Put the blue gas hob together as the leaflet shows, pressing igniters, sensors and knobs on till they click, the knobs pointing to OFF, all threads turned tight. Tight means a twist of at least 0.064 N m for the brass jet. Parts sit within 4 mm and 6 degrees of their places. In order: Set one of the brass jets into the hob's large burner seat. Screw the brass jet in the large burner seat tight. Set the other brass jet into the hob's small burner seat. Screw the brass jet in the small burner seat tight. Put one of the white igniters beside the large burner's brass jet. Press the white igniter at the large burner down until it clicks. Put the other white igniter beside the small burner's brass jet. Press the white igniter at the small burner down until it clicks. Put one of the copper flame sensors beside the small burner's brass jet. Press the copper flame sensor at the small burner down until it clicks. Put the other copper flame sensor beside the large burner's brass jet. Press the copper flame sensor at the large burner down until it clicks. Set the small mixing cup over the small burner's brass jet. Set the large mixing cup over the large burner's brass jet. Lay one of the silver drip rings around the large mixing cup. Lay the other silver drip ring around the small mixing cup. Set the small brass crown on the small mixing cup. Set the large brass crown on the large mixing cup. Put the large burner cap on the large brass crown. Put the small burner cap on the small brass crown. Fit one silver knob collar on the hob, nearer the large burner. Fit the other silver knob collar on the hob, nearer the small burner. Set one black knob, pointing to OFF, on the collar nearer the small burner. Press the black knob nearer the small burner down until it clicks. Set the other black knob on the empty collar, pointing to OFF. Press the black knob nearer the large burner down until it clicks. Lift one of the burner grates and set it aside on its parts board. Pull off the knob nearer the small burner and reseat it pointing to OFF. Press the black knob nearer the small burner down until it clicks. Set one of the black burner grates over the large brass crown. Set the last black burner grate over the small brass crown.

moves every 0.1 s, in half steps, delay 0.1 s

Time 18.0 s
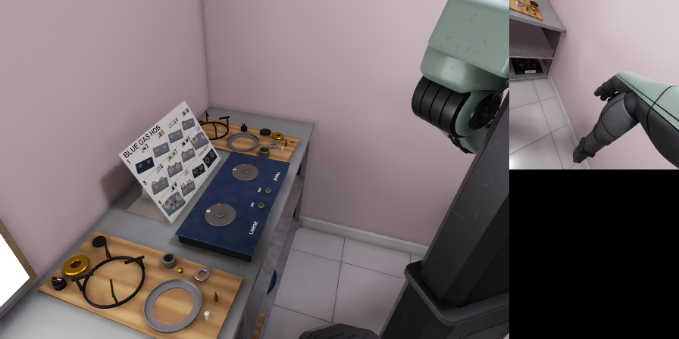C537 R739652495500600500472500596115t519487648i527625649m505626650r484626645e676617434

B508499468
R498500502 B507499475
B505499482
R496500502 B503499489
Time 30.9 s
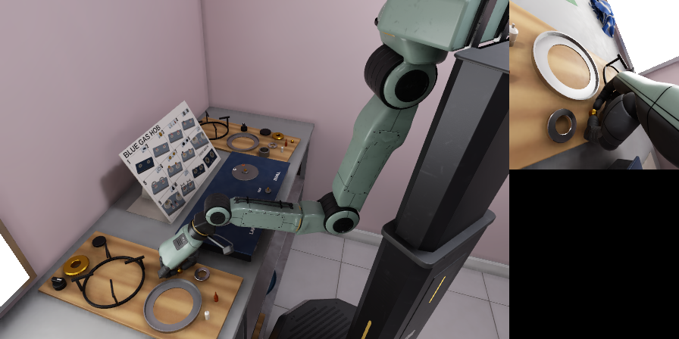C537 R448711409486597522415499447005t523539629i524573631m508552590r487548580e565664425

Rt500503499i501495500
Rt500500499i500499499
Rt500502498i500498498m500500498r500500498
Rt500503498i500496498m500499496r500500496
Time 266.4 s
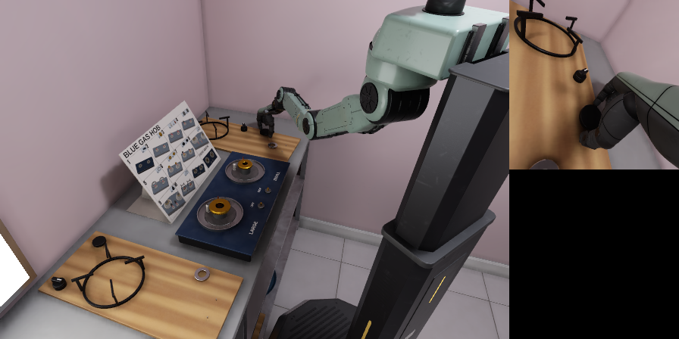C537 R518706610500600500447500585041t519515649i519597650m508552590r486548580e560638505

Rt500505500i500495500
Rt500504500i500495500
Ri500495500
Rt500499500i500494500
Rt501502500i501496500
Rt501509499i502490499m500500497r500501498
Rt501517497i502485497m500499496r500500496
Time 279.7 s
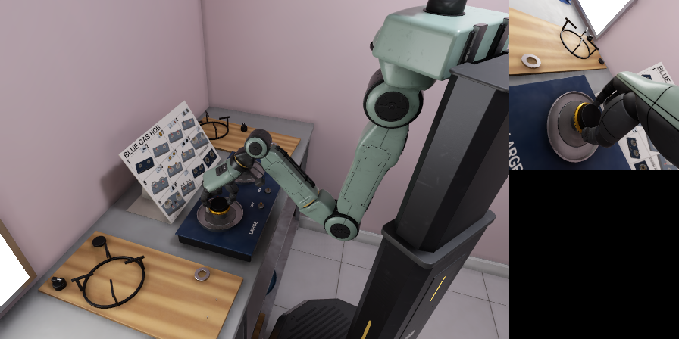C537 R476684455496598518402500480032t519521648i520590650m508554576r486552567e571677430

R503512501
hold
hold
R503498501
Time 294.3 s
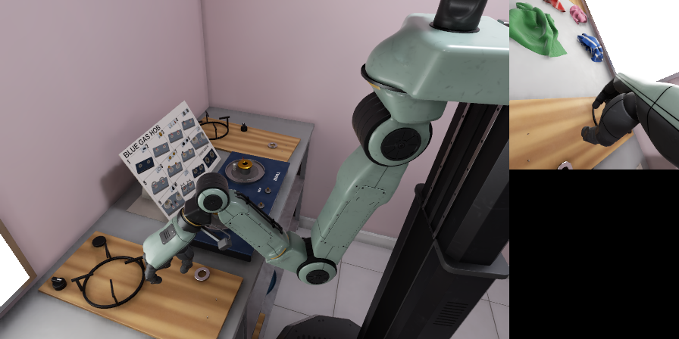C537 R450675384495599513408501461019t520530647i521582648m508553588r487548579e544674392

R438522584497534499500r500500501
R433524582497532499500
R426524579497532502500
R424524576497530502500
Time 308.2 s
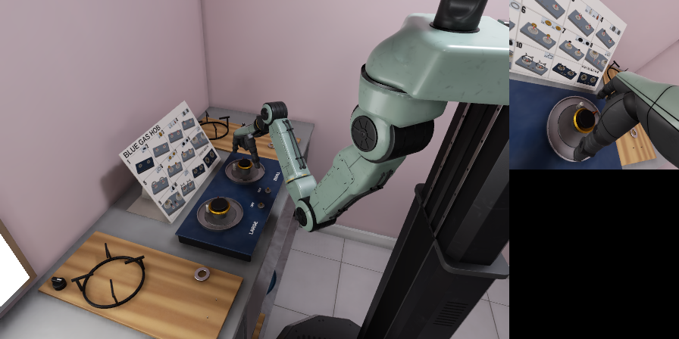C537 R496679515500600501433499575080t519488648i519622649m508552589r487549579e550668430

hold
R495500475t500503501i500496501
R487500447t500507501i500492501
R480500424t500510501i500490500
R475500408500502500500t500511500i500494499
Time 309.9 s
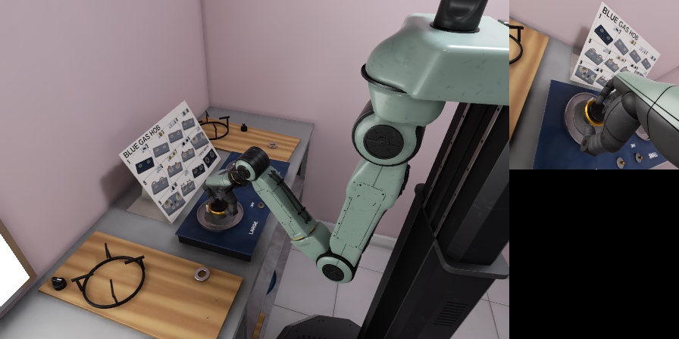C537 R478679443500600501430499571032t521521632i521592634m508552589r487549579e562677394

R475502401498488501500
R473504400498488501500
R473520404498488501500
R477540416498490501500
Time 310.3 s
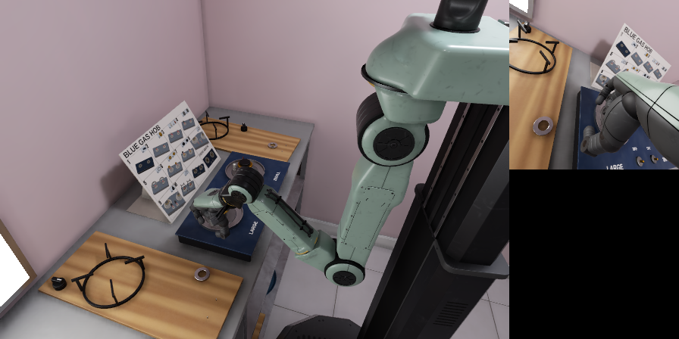C537 R471680418499600502424498565033t521520633i521592634m508552589r487549579e565677391

R486566441498494501500
R491582470
R497572490
R499552498
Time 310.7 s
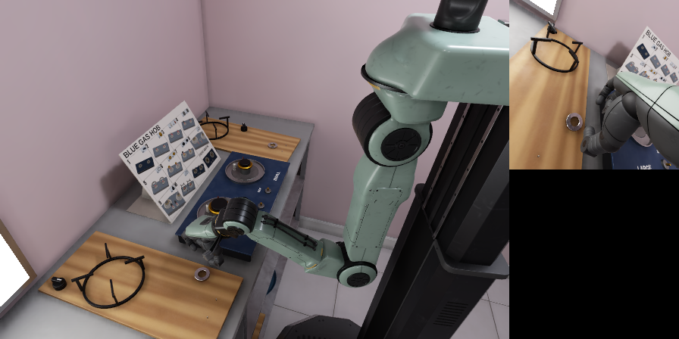C537 R469695406499600502421498562033t521520633i521592634m508552589r487549580e573677391

R500526500
R500508500
hold
hold
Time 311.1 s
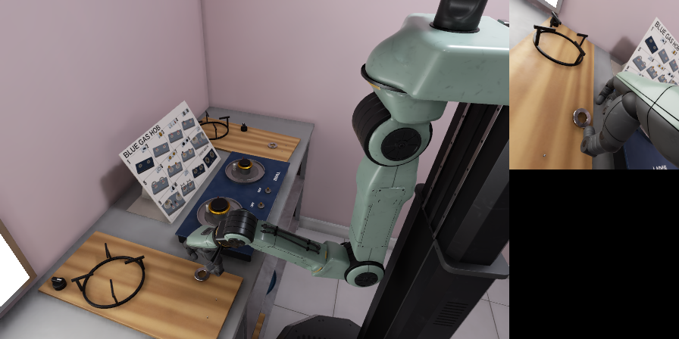C537 R469700406499600501421498562033t521520633i521592634m508552589r487549580e575677391

R495516499
R491530496
R492536495
R494536494
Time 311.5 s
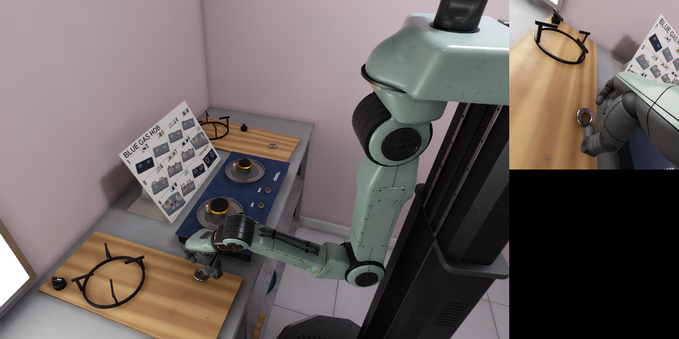C537 R467705406499600501421498562033t521520633i521592634m508552589r487549580e576677391

R495532496
R496524498
R499514498
hold
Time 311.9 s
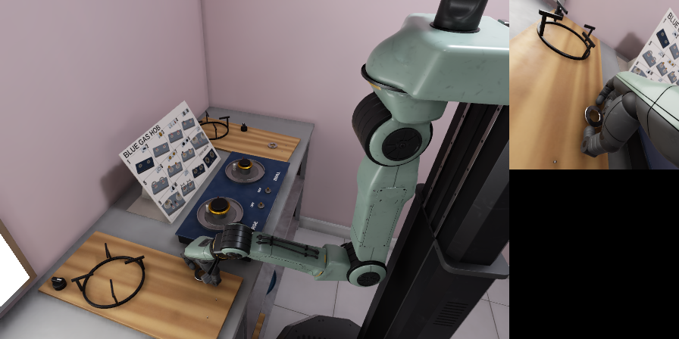C537 R466710405499600501421498562033t521520633i521592634m508552589r487549580e576677391

hold
R500506500502500499500
hold
hold
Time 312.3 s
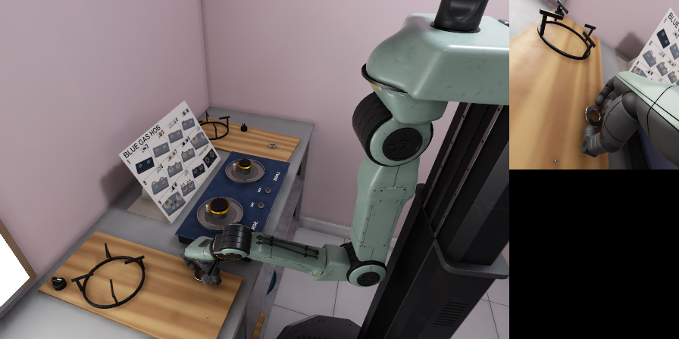C537 R466710405499600501421498562033t520520633i521592634m508552589r487549580e576677392

R500502500i499501501
R500500500t501502497i500499497
Rt502505496i501495496
hold
Rt501504498i501496498
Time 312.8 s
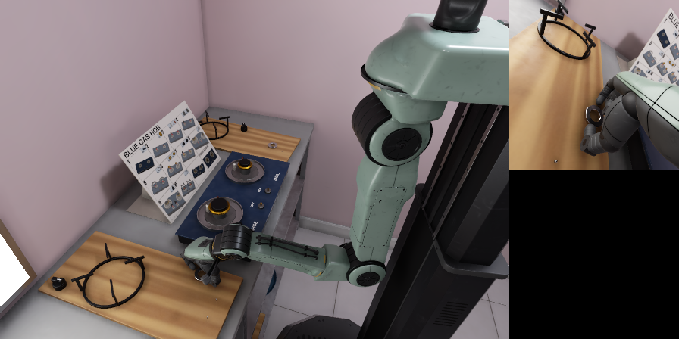C537 R466710405499600502421498562027t522524629i522588631m508552589r487549580e576677392

Ri501496500
Ri501495500
Rt500502500i500495500
Rt500504500i500495500
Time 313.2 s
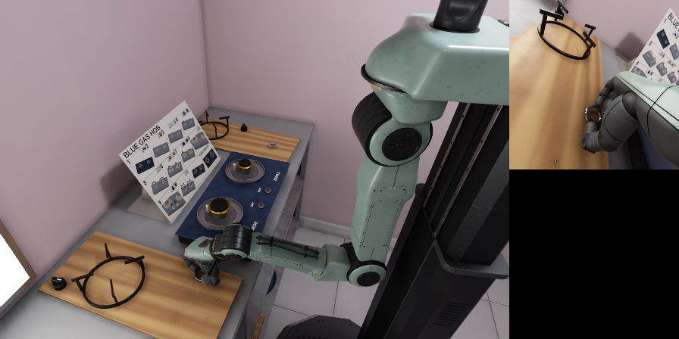C537 R466710405499600502421498562023t523526629i523584631m508552589r487549580e576677392

Rt500502499i500498499
Rt500505499i501496498m500500497r500500497
Rt500507498i501494497m500499496
Rt500506498r500500496
Rt500507498i501492497m500500496r500500497
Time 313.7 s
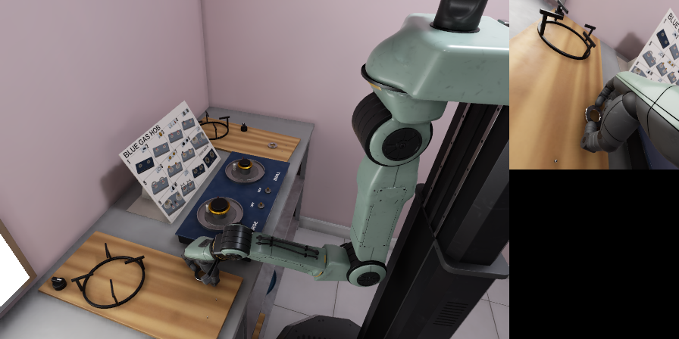C537 R466710405499600502421498562023t523526629i523584631m508552586r487549577e576677392

Rm500500496r500500497
Rm500500496r500500497
R498496501m500500496r500501497
R500476500
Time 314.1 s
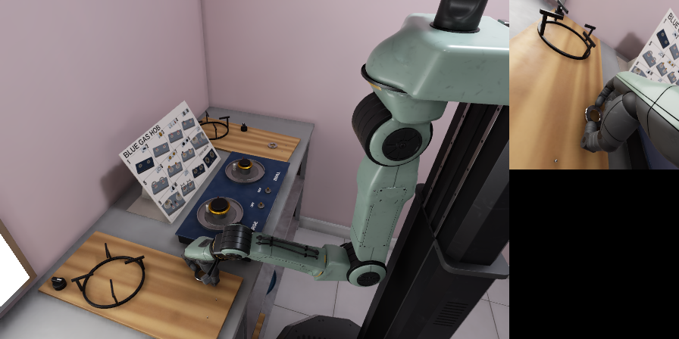C537 R466710405499600502421498562022t523527629i522584631m508552582r487549574e576677392

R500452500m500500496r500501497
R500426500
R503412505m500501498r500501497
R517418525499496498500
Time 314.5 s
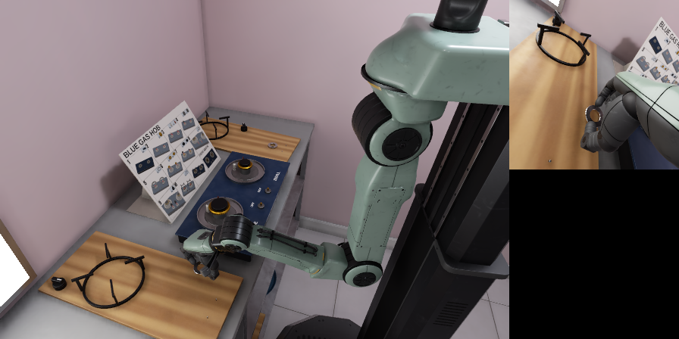C537 R467697405498600502421498562022t523526629i522584631m508552577r487550570e571677391

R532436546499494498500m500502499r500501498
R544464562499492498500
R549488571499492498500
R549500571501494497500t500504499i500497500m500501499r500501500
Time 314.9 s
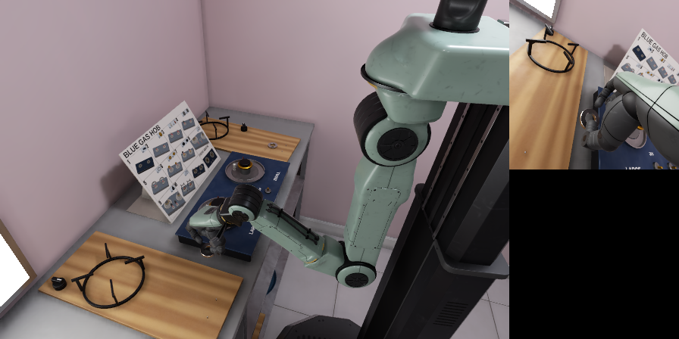C537 R474686416499600500418499557014t523532627i524577628m508554576r487551568e573677390

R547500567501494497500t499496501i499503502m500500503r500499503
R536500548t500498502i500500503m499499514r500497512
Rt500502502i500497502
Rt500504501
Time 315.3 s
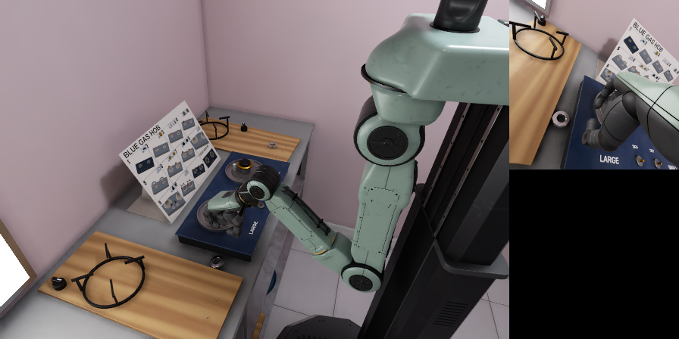C537 R483686428500600500416500555015t522531629i523578630m508552584r487549575e576677388

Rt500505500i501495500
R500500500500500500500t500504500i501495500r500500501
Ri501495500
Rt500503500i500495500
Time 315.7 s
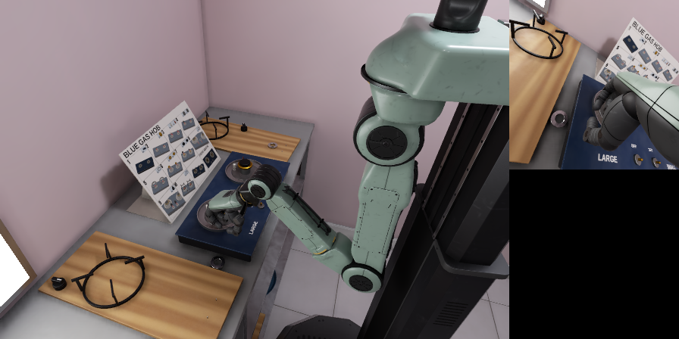C537 R483686428500600500416500555007t522536629i524572631m507553590r487548579e576677388

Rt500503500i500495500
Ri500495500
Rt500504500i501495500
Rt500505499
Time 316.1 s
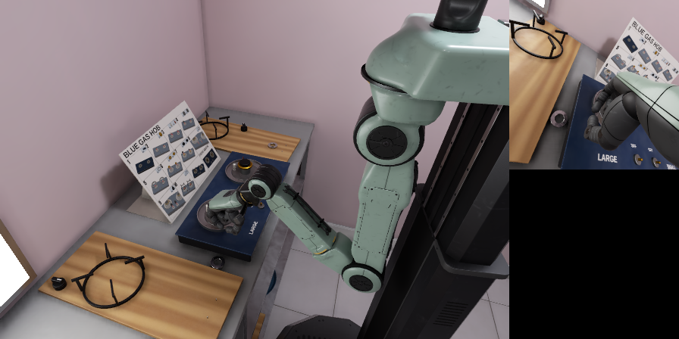C537 R483686428500600500416500555000t523540629i525566631m507553590r487548580e576677388

hold
Rt500499504i498505507
Rt499482516i495525518
Rt498461520i494547518
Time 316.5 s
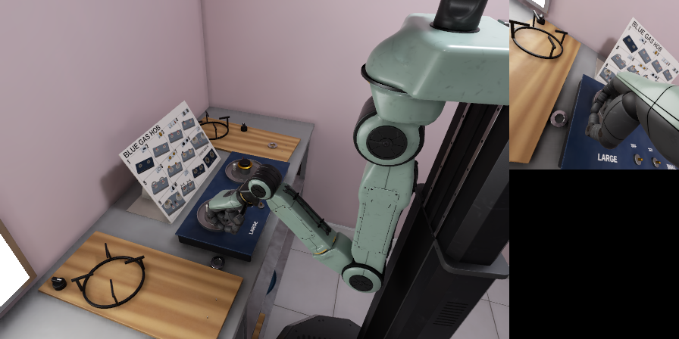C537 R483686428500600500416500555000t523543631i524567636m507553590r487548580e576677388

Rt495451514i496552509
Rt499466505i499533500
Rt500480499
Rt501491498i501505499
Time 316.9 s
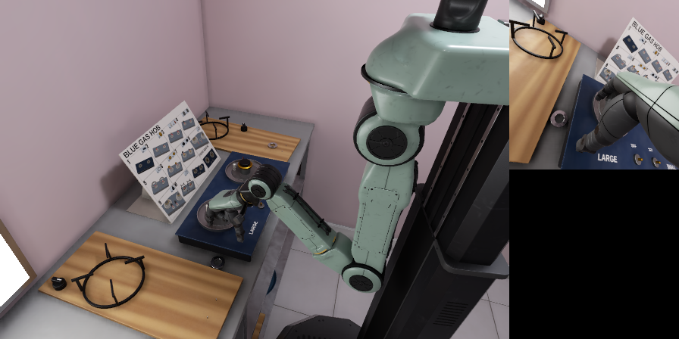C537 R483686428500600500416500555074t519493649i519620650m507553590r487548580e576677388

hold
Rt499500500i500502499
R498500497502498499500t499505501i499495501
R494500490507496496500t499508501i499491501
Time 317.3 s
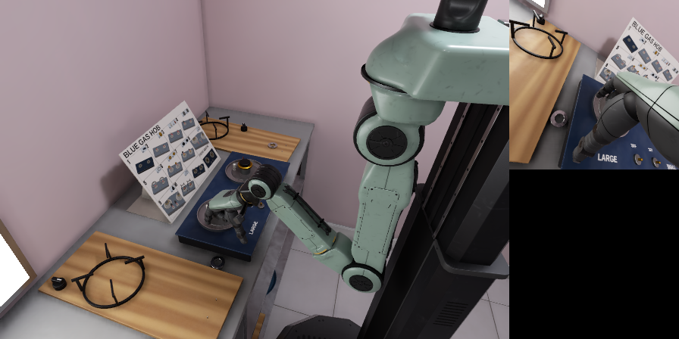C537 R483686428500600500416500555082t520487648i520624649m507553590r487548580e576677388

R490500483514494492500t500510501i500489501
R486500476517492490500t500510500i500489500
R484500473519490489500t500511500i500490500
R484500473522488489500t500510500i500490500
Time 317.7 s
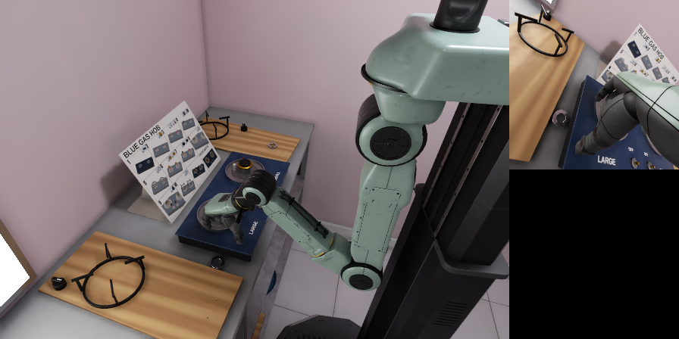C537 R481686425506599509414500551064t519499649i520611650m507553590r487548580e575677389

R484500470523488488500t500510500i500489500
R484502470522488489500t500510500i500489500
R483502471522488489500t500509500i500496500
R483502471522490489500t500502500
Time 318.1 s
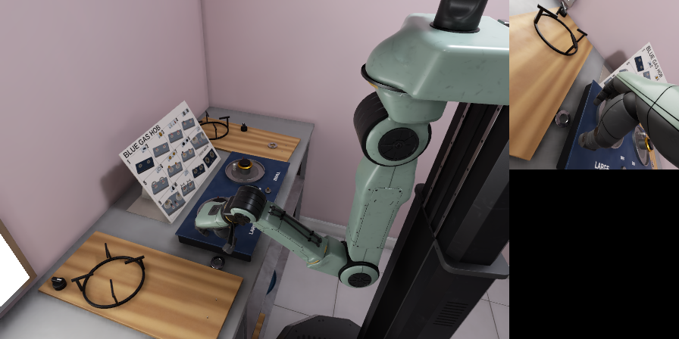C537 R478686419512595527410499543045t519511649i519597650m507553590r487548580e572677391

R486514473520492490500t501512499i502485498m501500498r500500498
R490532480515492493500t500499500i500498500m501500500r500501500
R496550489510494497500t500502500r500500501
R498562497r500500501
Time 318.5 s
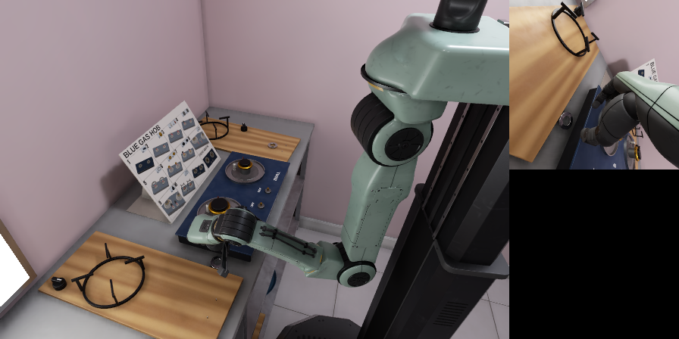C537 R475690414517588544407500536033t520519649i520589650m508553589r487549579e571677392

R500556500
R500540500498500501500
R500522500
R500508500
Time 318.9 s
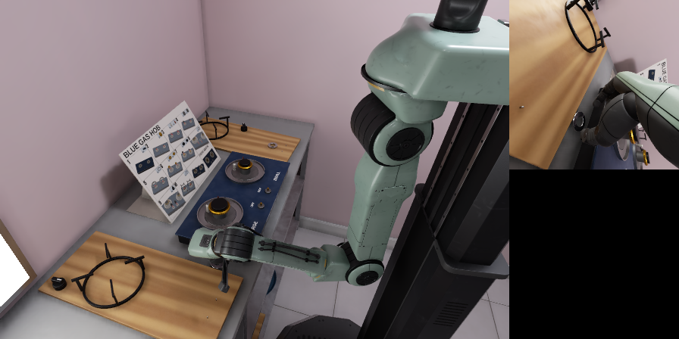C537 R475701414517588544407500536036t519518649i520594650m508553590r487548580e575677392

hold
hold
R500500500
R503512505
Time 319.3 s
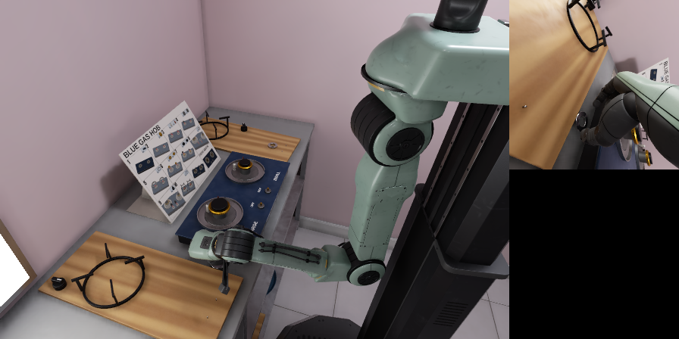C537 R475702414517588544407500536036t519518649i520594650m508553590r487548580e576677392

R506526510
R505528513
R504526511
R505524509
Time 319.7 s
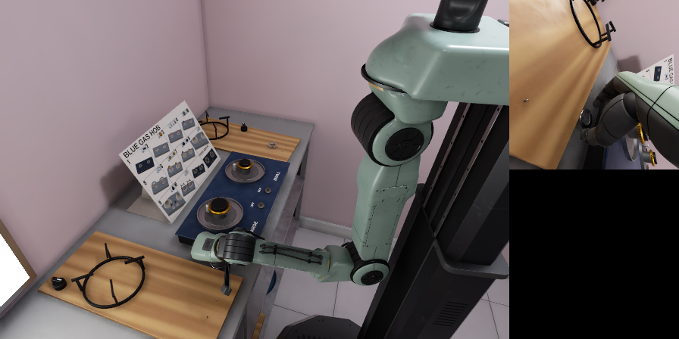C537 R476708416517588544407500536036t519518649i520594650m508553590r487548580e579677392

R504520507
hold
R502508503
hold
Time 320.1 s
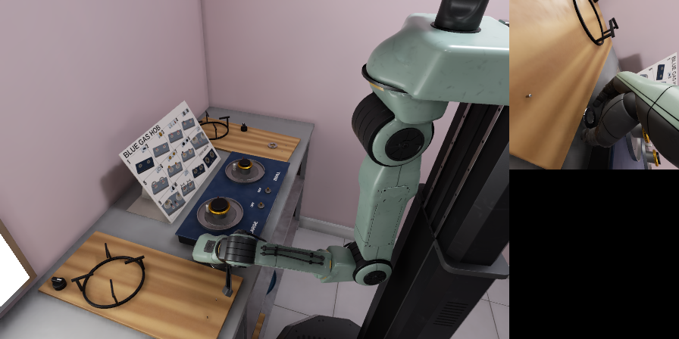C537 R476709417516588544407500536036t518518649i519594650m508553590r487548580e580676392

hold
R502504503t501505500i500497500
R502502503t501507500i500495500
hold
Rt501505500i500495500
Rt501505500i500495500
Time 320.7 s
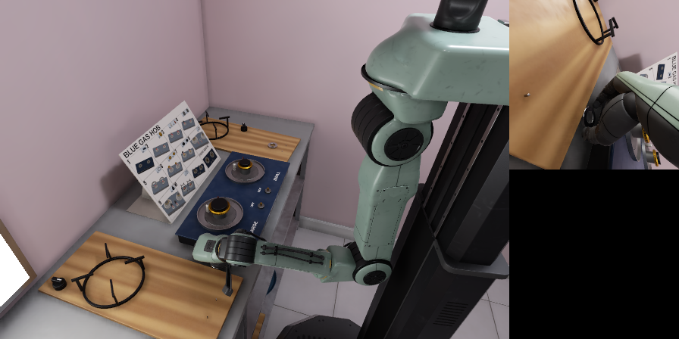C537 R476709417517588544407500536029t518523649i519590650m508553590r487548580e580676392

Ri500495500
Rt501505500i501494500
Rt501505500i501494500
Rt501505500i501494500
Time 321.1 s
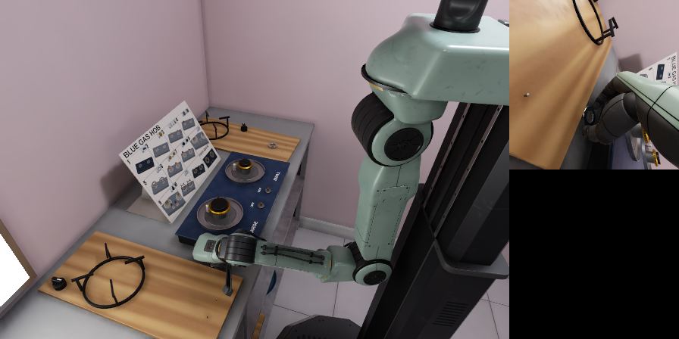C537 R476709417516588544407500536024t518527649i519586650m508553590r487548580e580676392

Rt501503499i500496499
Rt501507498i501492498m500500497r500500498
Rm500499496r500500496
Rt501508499i501492499
Rm500500496r500500497
Rr500501497
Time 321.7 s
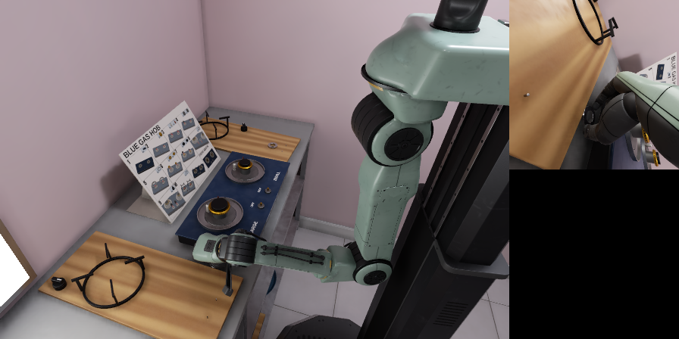C537 R476709417516588544407499535021t518528649i520585650m509552585r487549576e580676392

R500502500
R500500500
R500496500
R500492500
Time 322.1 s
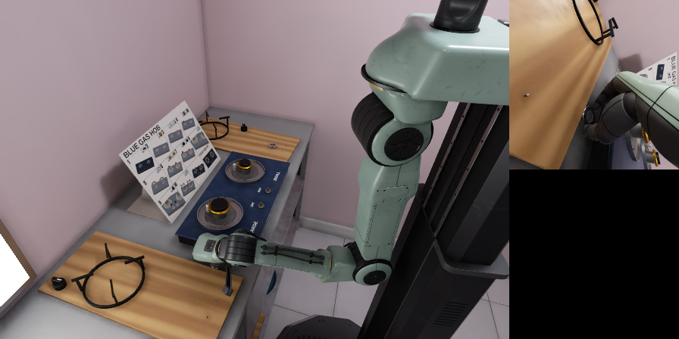C537 R476709417516588544406500535019t518530648i520583650m509553583r487550574e580676392

R500490500
R501490502t501505499i501494499m500500499
R500488500t501505499i501495499m500500498r500500499
R500488500t501505499i501494499m500500498r500500498
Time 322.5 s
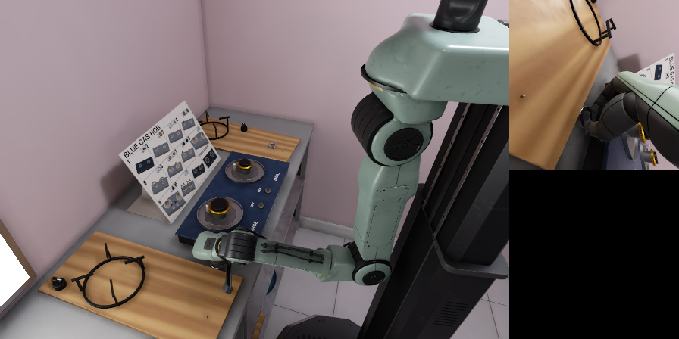C537 R476707417517588544407500536009t519536647i521576649m509553583r487550574e579677392

R500490500t500497501i499503501m499500507r500499506
Rt499499502i499501502r500499507
hold
Rt500503501i500497501
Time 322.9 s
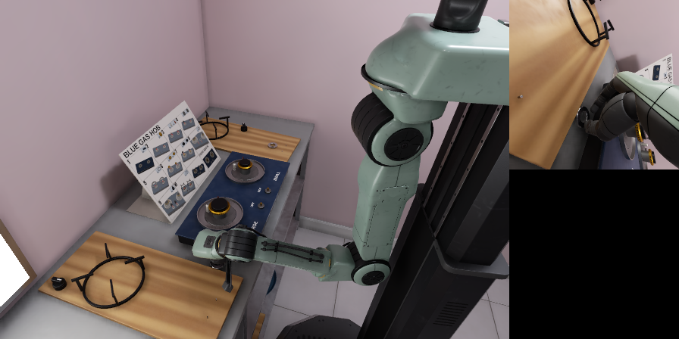C537 R476705417516588544407500535009t519537648i521576650m508552588r487548579e579677392

Rt500505500i501494500
Rt500506500i501493500
Rt500505500i501493500
Rt500505500i501494500
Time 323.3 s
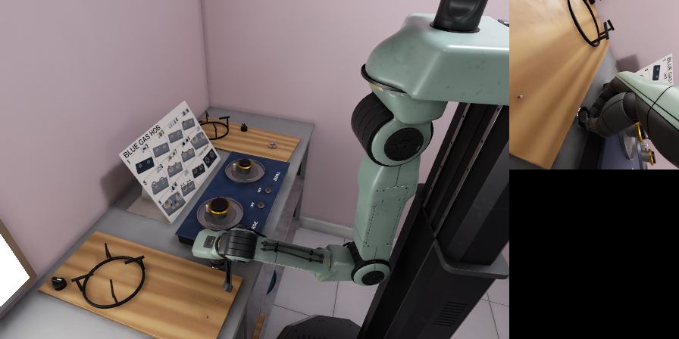C537 R476705417517588544407500536000t519542649i522570651m508553589r487549580e579677392

R502500499t500499500i500500499
R512500493500506500500t500495500i499507499
R523500488500514500500t500491500i498511500
R525502487500514500500t500489500i498513500
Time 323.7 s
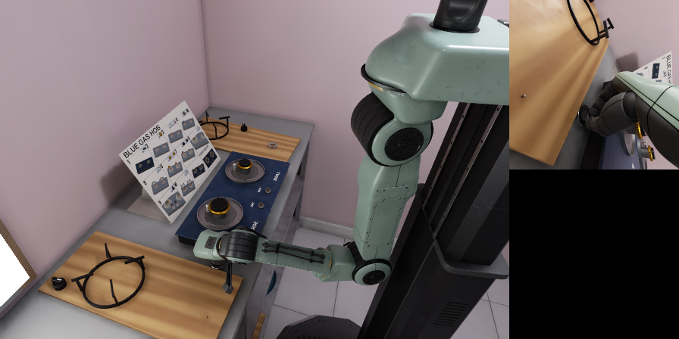C537 R479705416519588543408500540004t519540649i521572650m508553589r487549580e580676393

R521506488500512500500
R512512493
R503516498
R500514500
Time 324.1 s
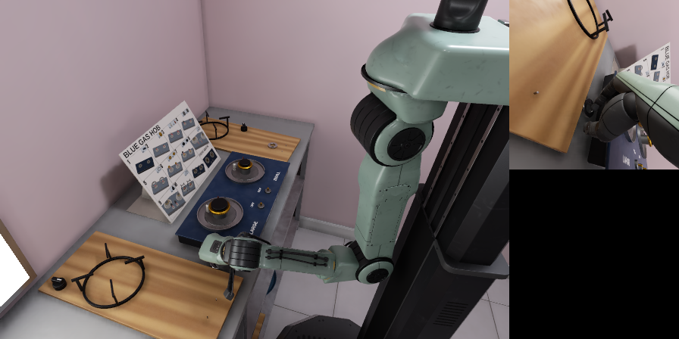C537 R482707414521588542411499545015t519532649i520580650m508553589r487549580e581676393

R500510500
R500506500
hold
hold
